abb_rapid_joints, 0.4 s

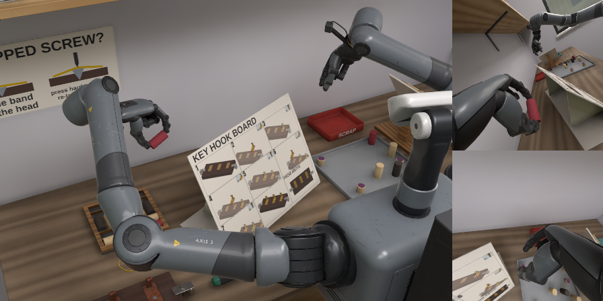R joints 77 72 -46 104 86 -93 91, 608 -203 1066, -8 43 -90, 79 -52 -32, 19, tips 17 22 123, 26 72 125, 6 44 75, -13 40 66. L joints 55 76 -21 78 129 -86 -44, 592 319 1051, 3 -36 -93, -37 86 -34, 29, tips 16 -14 124, 26 -74 125, 6 -45 64, -13 -42 57. Torso joints 518. Base. Camera -441 627 1793, 72 -35 -60, -43 -90 1
T_ROB_R: MoveAbsJ [77.4,72.3,-46.4,104.5,85.6,-93.4,90.8], vmax, fine, tool0;
T_ROB_R: g_MoveTo 19.5;
T_ROB_R: Set_thumb [16.9,21.7,123.4];
T_ROB_R: Set_index [25.8,71.7,125.0];
T_ROB_R: Set_middle [5.6,43.7,74.8];
T_ROB_R: Set_ring [-13.1,40.2,66.4];
T_ROB_L: MoveAbsJ [54.5,75.5,-20.7,77.7,129.3,-85.9,-43.9], vmax, fine, tool0;
T_ROB_L: g_MoveTo 28.7;
T_ROB_L: Set_thumb [16.0,-14.2,123.6];
T_ROB_L: Set_index [26.0,-74.0,124.9];
T_ROB_L: Set_middle [5.6,-44.7,64.1];
T_ROB_L: Set_ring [-13.5,-41.9,57.0];
Set_torso [518.3];
Set_base [0.0,0.0,0.0];

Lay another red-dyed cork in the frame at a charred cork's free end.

T_ROB_R: MoveAbsJ [73.1,77.8,-50.6,105.2,76.8,-96.7,94.3], vmax, fine, tool0;
T_ROB_R: g_MoveTo 19.7;
T_ROB_R: Set_thumb [17.0,21.6,123.4];
T_ROB_R: Set_index [26.2,71.7,125.0];
T_ROB_R: Set_middle [5.6,43.5,74.2];
T_ROB_R: Set_ring [-13.3,40.4,66.2];
T_ROB_L: MoveAbsJ [55.0,74.0,-23.1,69.5,122.7,-95.0,-55.5], vmax, fine, tool0;
T_ROB_L: g_MoveTo 13.8;
T_ROB_L: Set_thumb [17.9,-25.0,122.6];
T_ROB_L: Set_index [25.2,-63.9,123.1];
T_ROB_L: Set_middle [5.6,-44.8,64.1];
T_ROB_L: Set_ring [-13.2,-41.1,57.4];
